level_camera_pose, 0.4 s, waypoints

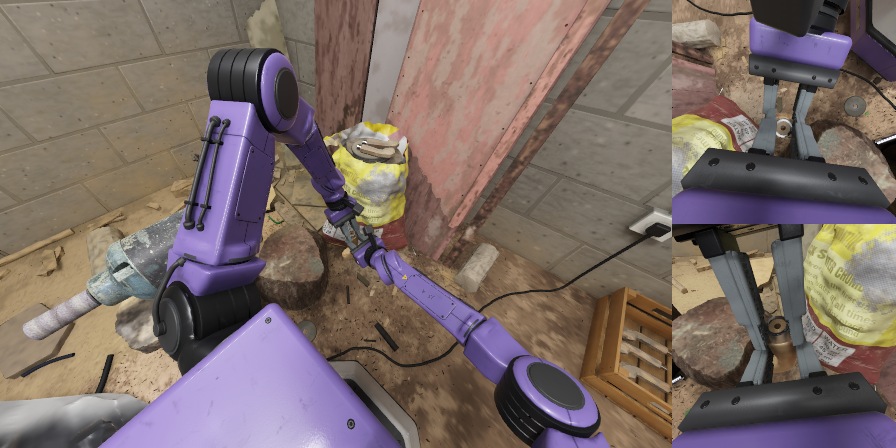R 61 614 463, -40 47 79, 81 -22 55, 33. L 54 573 457, 36 91 -18, -82 22 -54, 24. Camera 981, 0 75 66, 100 0 0
R515654366460547579581478555033 L514643364536591482418522446024

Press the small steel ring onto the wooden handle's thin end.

R515651366459545579581478555023 L513642364536592483419522446000
